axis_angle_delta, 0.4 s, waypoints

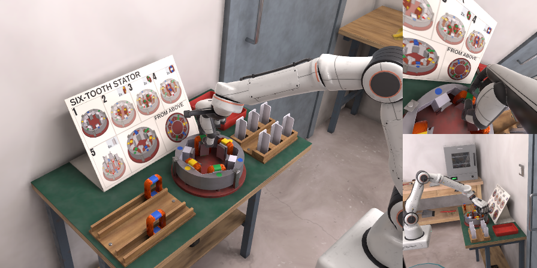R 695 117 65, 3 -1 -100, 87 -49 3, 7, tips 25 45 154, 26 83 157, 9 63 90, -14 59 80, -31 59 73. Base. Camera -103 924 961, 56 -56 -61, -68 -73 4

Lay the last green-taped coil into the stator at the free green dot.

position: 0.1 0.0 0.0; rotation: 0.06 -0.95 0.30 0.2; gripper: 1.4; thumb: 0.0 -0.7 0.1; index: -0.1 0.8 -0.1; middle: 0.0 -0.1 0.3; ring: 0.0 -0.1 0.2; little: 0.1 -0.1 0.2
base: 0.0 0.0 0.0
